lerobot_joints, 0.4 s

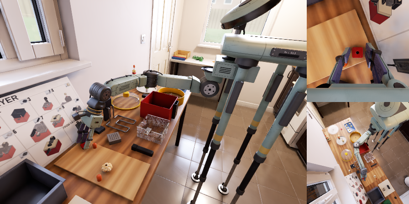R joints -12 92 -85 70 84 -71 -165, 697 556 39, 16 40 -90, 93 -38 0, 43. Torso joints 617. Base. Camera 248 925 546, 29 -83 -48, -93 -37 7
{"j1.pos": -12.0, "j2.pos": 91.6, "j3.pos": -85.2, "j4.pos": 69.6, "j5.pos": 83.5, "j6.pos": -70.5, "j7.pos": -165.4, "grip.pos": 36, "t1.pos": 617.1, "forward.pos": 0.0, "left.pos": 0.0, "turn_left.pos": 0.0}

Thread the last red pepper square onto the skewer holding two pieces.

{"j1.pos": -12.0, "j2.pos": 91.7, "j3.pos": -85.2, "j4.pos": 69.6, "j5.pos": 83.5, "j6.pos": -70.5, "j7.pos": -165.4, "grip.pos": 24, "t1.pos": 617.1, "forward.pos": 0.1, "left.pos": 0.0, "turn_left.pos": 0.0}
